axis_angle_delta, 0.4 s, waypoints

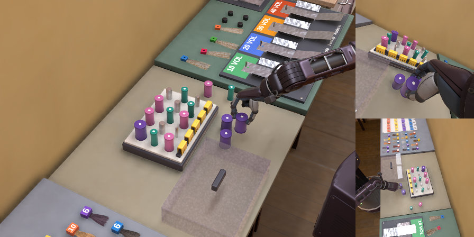R 482 -126 104, -3 26 -97, 99 12 0, 29, tips 13 18 104, 20 60 106, 5 60 105, -8 35 47, -18 34 43. Base. Camera -85 672 1049, 52 -49 -70, -69 -72 -1

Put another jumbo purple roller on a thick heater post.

position: 9.5 3.2 4.3; rotation: -0.02 -0.01 -1.00 12.6; gripper: 1.4; thumb: 0.1 1.2 -0.3; index: -0.1 -0.6 -0.1; middle: 0.0 -0.6 -0.2; ring: -0.1 0.0 0.0; little: 0.0 0.0 -0.1
base: 0.0 0.0 0.0
